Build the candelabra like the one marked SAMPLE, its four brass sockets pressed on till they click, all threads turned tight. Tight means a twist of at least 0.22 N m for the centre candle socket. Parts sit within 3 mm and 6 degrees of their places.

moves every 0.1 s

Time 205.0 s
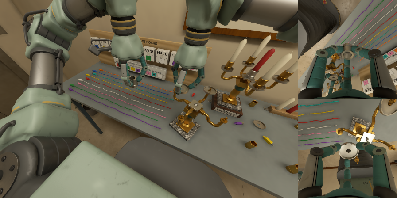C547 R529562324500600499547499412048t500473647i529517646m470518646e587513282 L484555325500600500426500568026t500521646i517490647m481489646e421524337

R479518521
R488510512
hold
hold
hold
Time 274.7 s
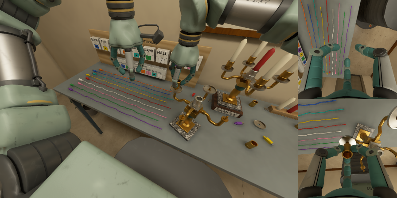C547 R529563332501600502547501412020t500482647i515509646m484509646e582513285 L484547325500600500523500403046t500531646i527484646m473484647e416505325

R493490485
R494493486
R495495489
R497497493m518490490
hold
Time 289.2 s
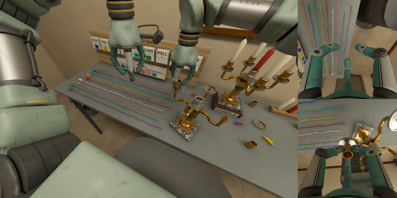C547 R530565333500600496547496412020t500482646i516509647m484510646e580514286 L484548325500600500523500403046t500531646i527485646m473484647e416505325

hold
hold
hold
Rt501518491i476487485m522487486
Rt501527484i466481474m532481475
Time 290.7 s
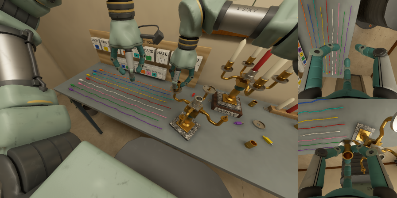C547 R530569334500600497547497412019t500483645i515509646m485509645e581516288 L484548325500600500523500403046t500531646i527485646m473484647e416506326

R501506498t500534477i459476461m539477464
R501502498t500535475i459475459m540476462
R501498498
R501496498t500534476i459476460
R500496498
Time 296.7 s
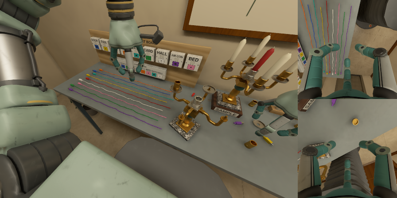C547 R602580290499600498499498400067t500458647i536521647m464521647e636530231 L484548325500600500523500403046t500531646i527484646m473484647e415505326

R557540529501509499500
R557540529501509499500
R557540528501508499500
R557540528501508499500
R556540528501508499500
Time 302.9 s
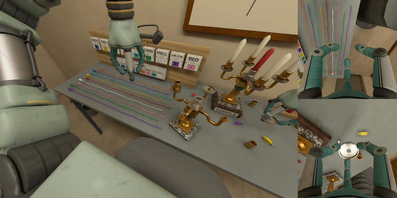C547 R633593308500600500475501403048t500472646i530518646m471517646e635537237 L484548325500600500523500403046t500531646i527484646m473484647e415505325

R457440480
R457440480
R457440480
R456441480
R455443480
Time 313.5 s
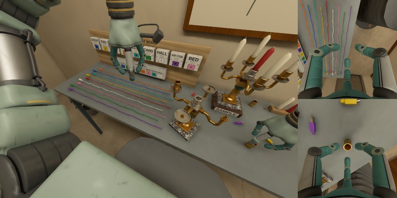C547 R617609288500600500474500403045t500469647i526515646m474515646e640549222 L484547325500600500523500403046t500531646i527484646m473484647e415505326

R499527498
R499524498
R499517499
hold
R499503499
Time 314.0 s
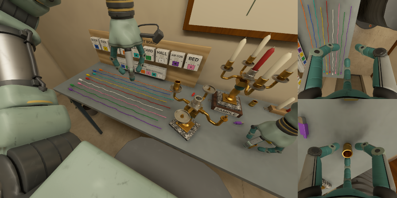C547 R616617288499600500474500403045t500469647i526515646m474515646e640553222 L484547325500600500523500403046t500531646i527485646m473484647e415505326

hold
R499499499
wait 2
Rt500505500i496498500m504498500
hold
Rt500505500i496498500m504497500
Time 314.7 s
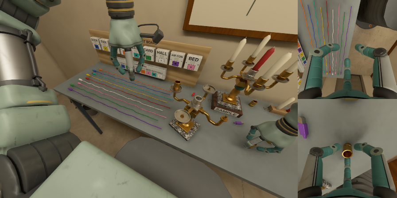C547 R616617288499600500474500403038t500473647i523514646m476514646e640554222 L484547325500600500523500403046t500531646i527484646m473484647e415505325

Rt500505500i496497500m504497500
Rt500505500i496497500m504497500
Rt500505500m504498500
Rt500505500i496498500m504498500
Rt500505500i496498500m504498500
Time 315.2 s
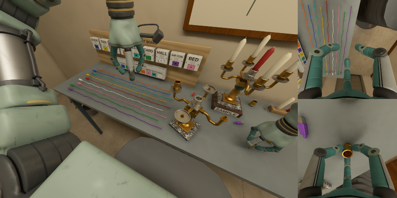C547 R616617288499600500474500403026t500480647i519511646m482511647e640554222 L484547325500600500523500403046t500531646i527485646m473484647e415505325

Rt500505500i496498500m504498500
Rt500499500i501500500m504497500
Rt500505498i493496497m507496497
Rt500511494i486492492m513492492
hold
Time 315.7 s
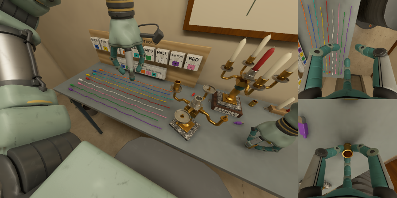C547 R616617288499600500474500403021t500482646i517510646m484509646e640554222 L484547325500600500523500403046t500531646i527485646m473484647e415505326

Rt500511495
R499497499i487493494
R499494499m512493494
R496486499
R491476497
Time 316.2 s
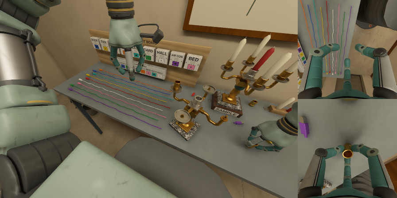C547 R616615288499600500474500403021t500482646i517510646m484509646e640553222 L484547325500600500523500403046t500531646i527485646m473484647e415505325

R481466495
R469457492i486492493
R458451490t500512494i484491491m514491492
R451447488t500514493i483489490m516490491
R448446487i482489489m517490490
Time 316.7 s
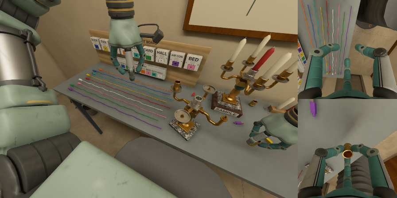C547 R602598285500600500474500403021t500482646i517510646m484509646e640546225 L484547325500600500523500403046t500531646i527485646m473484647e415505326

R447446487i482489490
R447446487
R447446486
R447446486
R447446486
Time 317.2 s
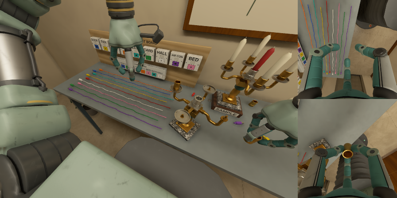C547 R582577280500600500474500403020t500482646i517509646m485509646e635534236 L484547325500600500523500403046t500531646i527484646m473484647e415505325

R447447487
R446448488
R445454493
R442464501
R439475511
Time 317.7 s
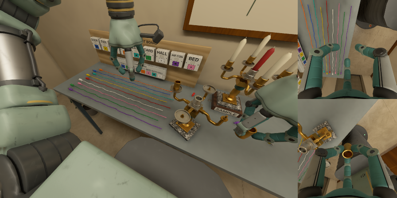C547 R560559278500600500474500403020t500482646i517509646m485509646e624520252 L484547325500600500523500403046t500531646i527485646m473484647e416505326

R435486521
R433493527
R432497530
R434501529m516489491
R439504527
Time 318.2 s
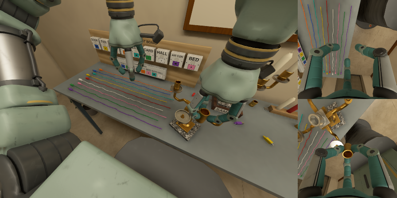C547 R534557289500600499474500403020t500482646i517509646m484509646e603515273 L484547325500600500523500403046t500531646i527485646m473484647e416505325

R451508522
R466510515
R481509508
hold
hold
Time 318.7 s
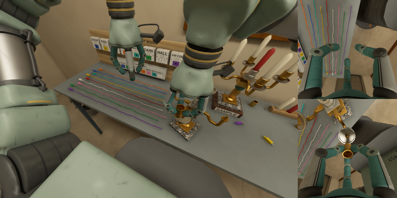C547 R523560295500600500474500403020t500482646i517509646m484509646e590516282 L484547325500600500523500403046t500531646i527484646m473484647e416505325

hold
R500499498
hold
hold
hold
R502499498
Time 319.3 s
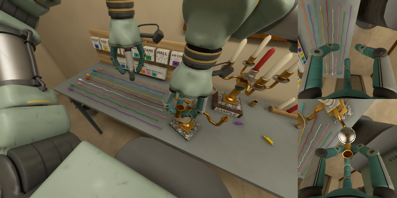C547 R523560295500600500474500403020t500482646i517509646m484509646e590516282 L484547325500600500523500403046t500531646i527485646m473484647e416505325

hold
R502499498
hold
R501499498
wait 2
R503499499
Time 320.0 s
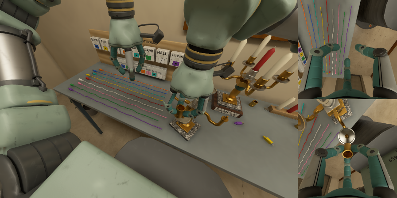C547 R523560294500600500474500403020t500482646i517509646m484509646e591516282 L484547325500600500523500403046t500531646i527484646m473484647e416505325

R507500500
R512501503499500500500
R516502504e514507496
R516503505498500500500
R513504503
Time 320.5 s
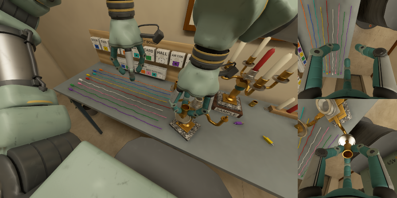C547 R528562296499600498474498403020t500482646i517509646m484509646e594518281 L484547325500600500523500403046t500531646i527485646m473484647e416505325

R508505502
R504506500
R502507499
R501508498
R501507498
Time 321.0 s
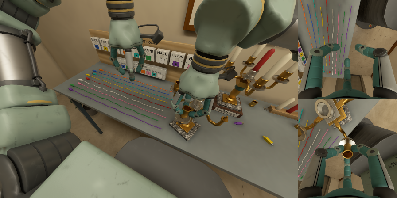C547 R529565297500600498474498403020t500482646i517509646m484509646e596520281 L484548325500600500523500403046t500531646i527484646m473484647e416505325

R500506498
hold
hold
hold
R501503499
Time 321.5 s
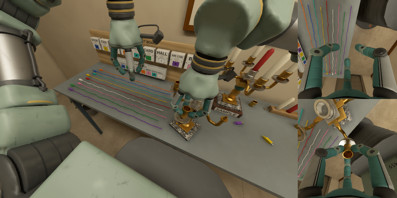C547 R529565297499600498474498403020t500482646i517509646m485509645e596520282 L484548325500600500523500403046t500531646i527484646m473484647e416505326

R501501498
R500498498
R499494497
R497491497
R494489496
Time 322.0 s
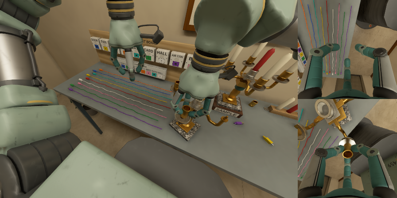C547 R529563296500600498474498403020t500482646i517509646m484509646e595519281 L484548325500600500523500403046t500531646i527484646m473484647e416505325

R489489495
R486491494
R486494495
R489496496
hold
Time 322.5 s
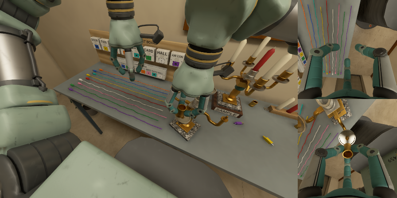C547 R524561295500600498474498403020t500482646i517509646m484509646e591517283 L484548325500600500523500403046t500531646i527484646m473484647e416505325

hold
hold
hold
R503499499
R506500500
R511501502
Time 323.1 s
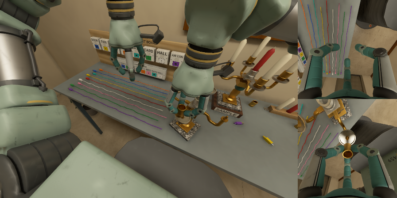C547 R525561295500600498474498403020t500482646i517509646m484509646e591517283 L484548325500600500523500403046t500531646i527485646m473484647e416505325

R514502502499500500500
R514503502
R511504501
R506505500
R503506499
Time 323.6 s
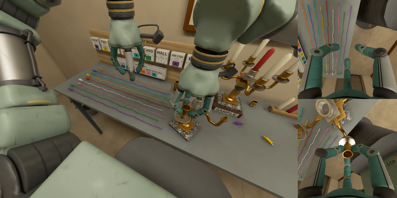C547 R529563297500600497474497403020t500482646i517509646m484509646e595518281 L484548325500600500523500403046t500531646i527485646m473484647e416505325

R501507499
R501508499
R501507499
R501505498
hold
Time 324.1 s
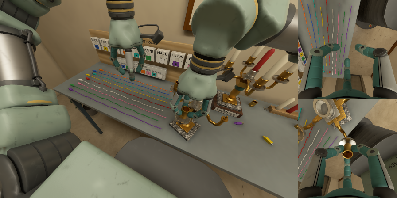C547 R529566297500600497474497403020t500482646i517509646m484509646e595520282 L484548325500600500523500403046t500531646i527485646m473484647e416505325

R500503498
hold
hold
hold
Rt501523487i472483480m527483481
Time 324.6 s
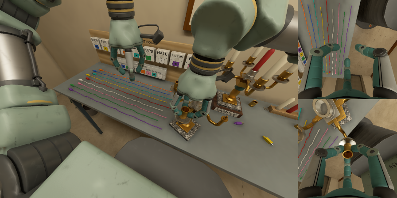C547 R529566297500600497474497403020t500482646i517509646m484509646e595521282 L484548325500600500523500403046t500531646i527485646m473484647e416505325

Rt501534477i461477464m538477465
Rt501535476i460476462m539477463
R501502498t501534476
R501505498t501534476i461477463
R501508498m538477464
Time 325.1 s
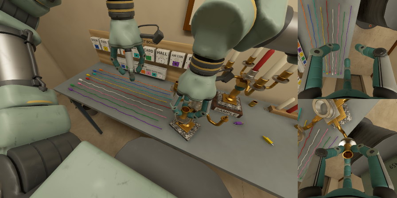C547 R529566297500600497474497403019t500483645i516509645m485509645e595521282 L484548325500600500523500403046t500531646i527485646m473484647e416505325

R501511498
R501513499t501534476i460476462m539477463
R501514499t501534475i460476461m539476461
R501512499
Rt500535474i459476460m541476459
